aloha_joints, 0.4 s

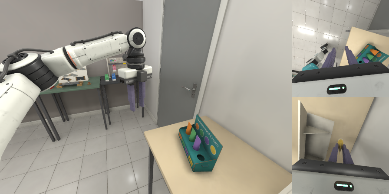R joints 113 55 -108 68 102 -96 -43, 524 -448 1065, 0 0 -100, 81 -59 0, 18. L joints 117 40 -95 81 108 -105 -69, 500 245 1158, 0 1 -100, 93 -37 0, 40. Torso joints 395. Base. Camera 153 39 1396, 81 38 -44, 43 -90 0
[2.041, 0.692, -1.660, 1.408, 1.889, -1.841, -1.205, 0.31, 1.974, 0.965, -1.889, 1.182, 1.774, -1.678, -0.750, 0.14, 0.395, 0.000, 0.000, 0.000]

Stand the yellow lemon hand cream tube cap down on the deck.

[2.040, 0.693, -1.660, 1.409, 1.890, -1.840, -1.205, 0.31, 1.914, 0.688, -1.881, 0.956, 1.833, -1.652, -0.610, 0.10, 0.395, 0.000, 0.000, 0.000]
